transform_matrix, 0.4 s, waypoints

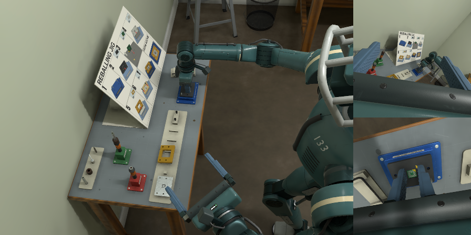R 538 -400 38, 1 1 -100, 0 100 1, 21. L 425 191 446, 66 -75 -7, -70 -65 30, 110. Base. Camera 325 569 1240, 16 -55 -82, -98 -16 -9
right matrix: -1.000 0.002 0.008 0.538 0.002 1.000 0.010 -0.400 -0.008 0.010 -1.000 0.038; gripper: 0.021
left matrix: 0.269 -0.700 0.661 0.425 0.149 -0.648 -0.747 0.191 0.951 0.300 -0.070 0.446; gripper: 0.110
base: 0.000 0.000 0.000

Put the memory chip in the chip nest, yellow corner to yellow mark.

right matrix: -0.998 0.063 0.000 0.539 0.063 0.998 0.029 -0.382 0.002 0.029 -1.000 0.061; gripper: 0.061
left matrix: 0.269 -0.700 0.661 0.425 0.149 -0.648 -0.747 0.190 0.951 0.300 -0.070 0.446
